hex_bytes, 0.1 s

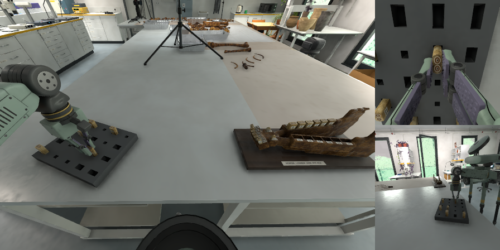R -349 385 299, 0 100 0, -35 0 -94, 13. Base. Head -1 43. Camera 451, 0 68 73, 100 0 0

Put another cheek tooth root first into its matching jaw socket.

7FF7FE761800800800EE3800800800800800
